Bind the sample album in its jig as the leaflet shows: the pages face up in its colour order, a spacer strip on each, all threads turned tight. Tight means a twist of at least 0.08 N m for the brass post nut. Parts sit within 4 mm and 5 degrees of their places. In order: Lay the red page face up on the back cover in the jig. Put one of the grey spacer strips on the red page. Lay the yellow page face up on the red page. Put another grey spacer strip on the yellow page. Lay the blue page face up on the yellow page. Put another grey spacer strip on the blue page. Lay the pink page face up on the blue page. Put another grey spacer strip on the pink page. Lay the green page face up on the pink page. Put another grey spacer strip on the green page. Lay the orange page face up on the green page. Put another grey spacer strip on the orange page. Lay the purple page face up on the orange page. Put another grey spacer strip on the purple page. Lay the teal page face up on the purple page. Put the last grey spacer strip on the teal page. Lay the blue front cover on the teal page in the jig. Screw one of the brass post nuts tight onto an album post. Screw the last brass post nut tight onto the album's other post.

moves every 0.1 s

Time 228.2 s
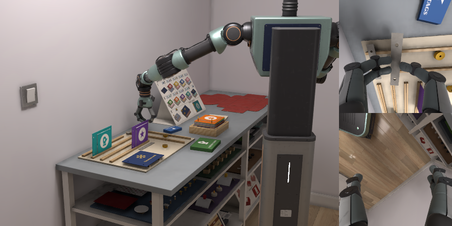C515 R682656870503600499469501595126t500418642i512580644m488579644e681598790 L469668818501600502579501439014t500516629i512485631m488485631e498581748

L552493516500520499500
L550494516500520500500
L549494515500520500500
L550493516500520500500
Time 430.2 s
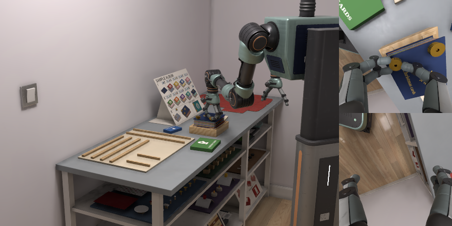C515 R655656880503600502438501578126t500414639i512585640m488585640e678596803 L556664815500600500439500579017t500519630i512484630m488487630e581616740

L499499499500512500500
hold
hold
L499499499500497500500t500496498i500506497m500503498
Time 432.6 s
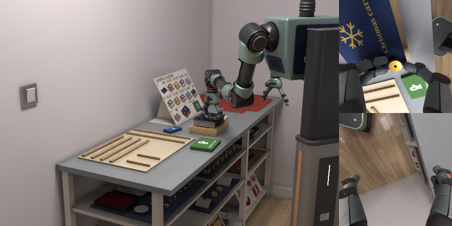C515 R655656880504600502438501578126t500414639i512585640m488585640e678596803 L555664815500600500565500424030t500524630i512477630m488477631e581616740

L501499500500442500500
L500499499500442500500
L501499499500444500500
L500499498500443500500
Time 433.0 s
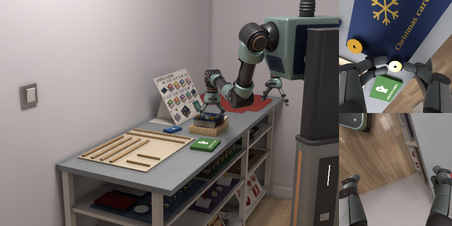C515 R655656880504600502438501578126t500414639i512585640m488585640e678596803 L556664815500600500600500506030t500524630i512477630m488477631e581616740

L500499499500443500500
L500499499501443500500
L500499499501444500500
L501500499500443500500
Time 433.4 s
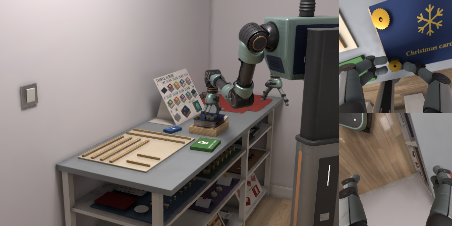C515 R655656880504600502438501578126t500414639i512585640m488585640e678596803 L555664815500600500564500577030t500524630i512477630m488477631e581616740

L500499499500442500500
L500499499500442500500
L500499499500447500500
L500499499500466500500
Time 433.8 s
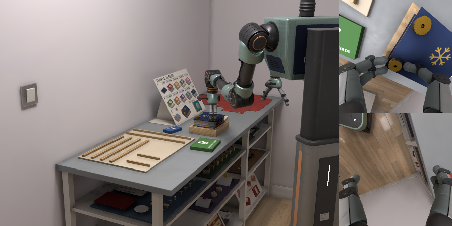C515 R655656880504600502438501578126t500414639i512585640m488585640e678596803 L555664815500600500492500600030t500524630i512477630m488477631e581616740

L500499499500486500500
hold
hold
L500499498500503500500t500493499i500504500m500504500
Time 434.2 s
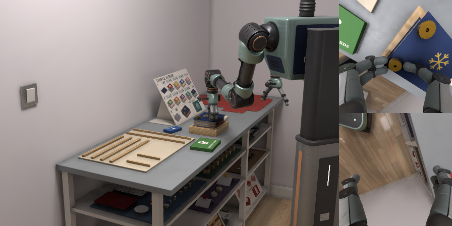C515 R655656880504600502438501578126t500414639i512585640m488585640e678596803 L555664815500600500488500599029t500524630i512477630m488477631e581616740

L500499498500506500500i500505500m500505500
L500499498500509500500t500494500i500505500m500505500
L501499498500513500500t500502500i500505500m500505500
L501499498500529500500i500505500m500505500
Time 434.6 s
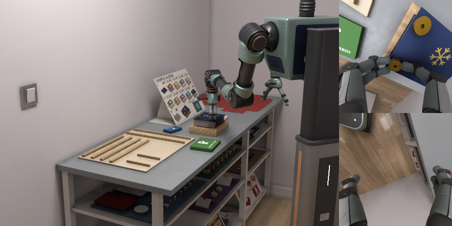C515 R655656880504600502438501578126t500414639i512585640m488585640e678596803 L555664815500600500504500600020t500520630i512483631m488483631e581616740

L501499498500546500500i500505500m500505500
L500499499501555500500i500499500m500505500
L500499500501558500500t500499500i500501500m500501500
L500499500500556500500t500496499i500503499m500501499
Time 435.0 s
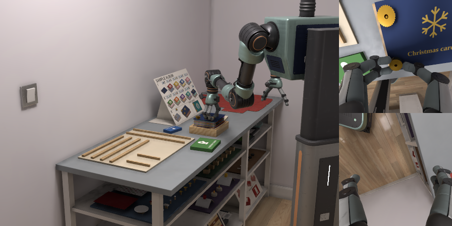C515 R655656880504600502438501578126t500414639i512585640m488585640e678596803 L556664814500600500566500575020t500522630i512484631m488487631e581616739

L500499500500558500500t500493498i500505498m500503498
L500499500500557500500t500493497i500506497m500505497
L500499500500557500500i500506497
L500499500500557500500t500493497i500507497m500506497
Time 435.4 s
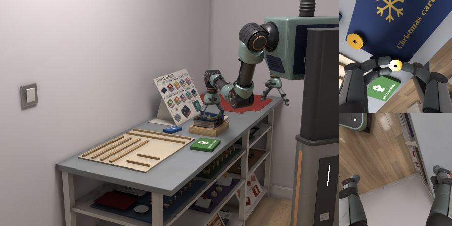C515 R655656880504600502438501578126t500414639i512585640m488585640e678596803 L555664814500600500600500493017t500519629i512485631m488486630e581616739

L501499500501558500500
L501499500501557500500
L501498500500557500500
L501499500500557500500
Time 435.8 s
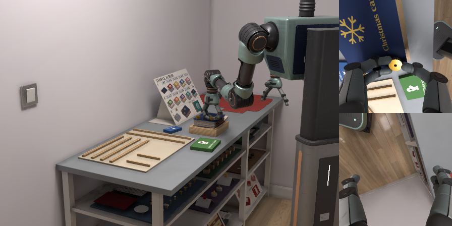C515 R655656880504600502438501578126t500414639i512585640m488585640e678596803 L555664815500600500563500423016t500519630i512485631m488486631e581616739

L502499500500558500500
L502499499500558500500
L502499499500556500500
L502499499500557500500
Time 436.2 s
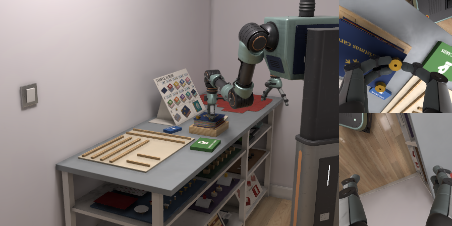C515 R655656880504600502438501578126t500414639i512585640m488585640e678596803 L555664815500600500496500400016t500519630i512485631m488486631e581616740

L502499498500557500500
L502499498500557500500
L502499498500557500500
L502499497500558500500
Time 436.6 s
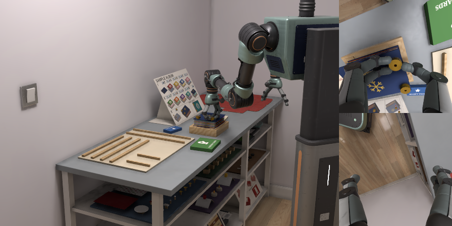C515 R655656880504600502438501578126t500414639i512585640m488585640e678596803 L555664815500600500418500442016t500519630i512485631m488486631e581616740

L501499497500557501500
L501499497500558501500
L501499497500558500500
L500499497500557500500
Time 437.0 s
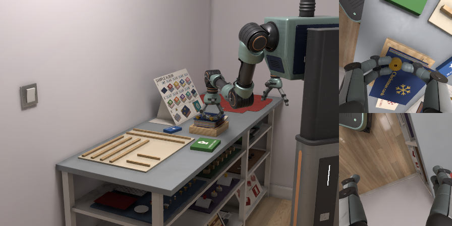C515 R655656880504600502438501578126t500414639i512585640m488585640e678596803 L556664815500600501401500511016t500519630i512485631m488487631e581616740

L500499497500557501500
L500499497500557501500
L499499497500553500500
L499499498500535500500
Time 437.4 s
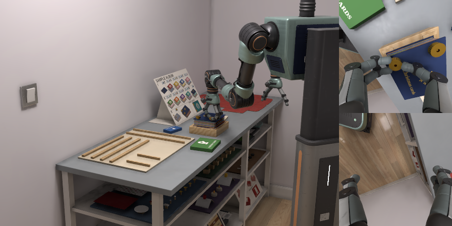C515 R655656880503600502438501578126t500414639i512585640m488585640e679596803 L556664815500600500439500579016t500519630i512485631m488487631e581616739

hold
hold
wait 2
L498499498500497500500t500495498i500505498m500504498
L498499498500494500500t500499499i500502499m500501499
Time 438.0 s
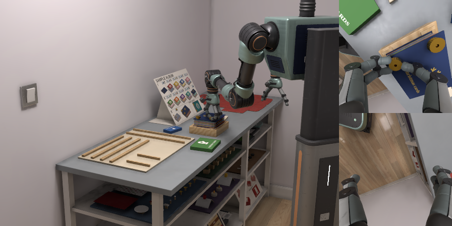C515 R655656880503600502438501578126t500414639i512585640m488585640e678596803 L556664815501600500447500585016t500519630i512485631m488486631e581616740

L498499498500491501500t500501500i500499500m500499500
L499499498500486501500t500502500i500498500m500498500
L499499498500470500500t500503500i500496500m500497500
L499499498500454499500t500505500i500494500m500495500
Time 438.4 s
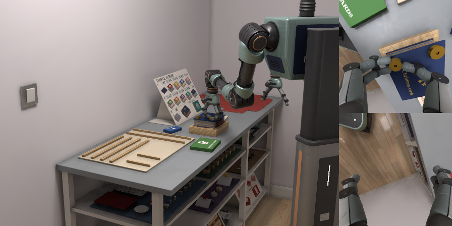C515 R655656880504600502438501578126t500414639i512585640m488585640e678596803 L556664815500600500429500570021t500522630i512483631m488484631e581616739

L500499499500444500500i500494500m500492500
L501499499500442500500t500501500m500494500
L501499499500443500500
L500499499500443500500
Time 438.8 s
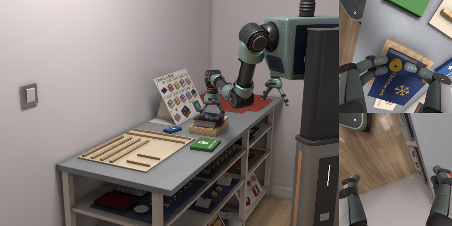C515 R655656880504600502438501578126t500414639i512585640m488585640e678596803 L556664815500600500400500497030t500525630i512477631m488477631e581616739

L500499499500443500500
L500499499500443499500
L500499499500443499500
L500499499500444500500
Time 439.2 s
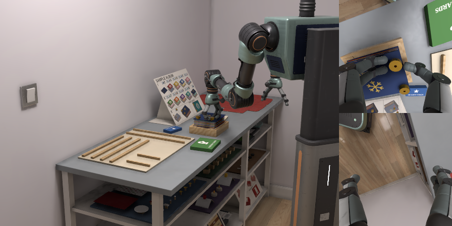C515 R655656880504600502438501578126t500414639i512585640m488585640e678596803 L555664815500600500426500432030t500524630i512477631m488477631e581616740

L500499499500443500500
L500499499500442500500
L500499499500442500500
L500499499500443500500
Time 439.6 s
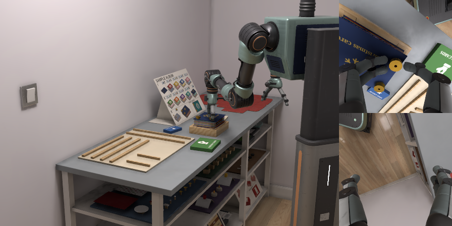C515 R655656880504600502438501578126t500414639i512585640m488585640e678596803 L555664815500600500500500400030t500524630i512477631m488477631e581616740

L501499499500444500500
L500499499500443500500
L500499499501444500500
L500499499501442500500
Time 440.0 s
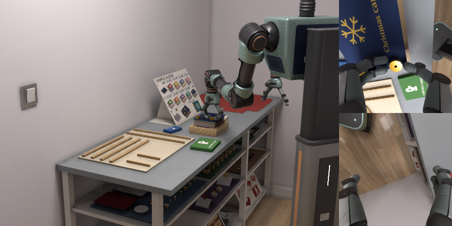C515 R655656880504600502438501578126t500414639i512585640m488585640e678596803 L555664815500600500579500439030t500524630i512477631m488477631e581616740

L501499498500443500500
L500499499500443500500
L500499499500443500500
L500499499500443500500
